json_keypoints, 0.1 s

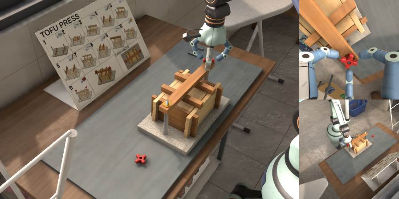R 351 -106 166, -1 1 -100, 41 -91 -1, 52, tips 0 -33 133, 28 16 132, -32 19 132. Base. Camera -28 767 848, 43 -60 -68, -81 -59 1
{"arm": {"points": [351.8, -106.8, 286.0, 336.4, -73.1, 166.2, 365.7, -139.1, 165.7], "thumb": [0.0, -33.5, 132.9], "index": [27.9, 15.8, 132.0], "middle": [-31.6, 18.6, 131.8]}, "base": [0.0, 0.0, 0.000]}

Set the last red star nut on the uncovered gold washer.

{"arm": {"points": [351.7, -106.7, 297.0, 337.2, -74.9, 177.2, 364.9, -137.3, 176.7], "thumb": [0.0, -33.0, 132.6], "index": [27.6, 15.9, 132.1], "middle": [-28.4, 15.8, 132.6]}}
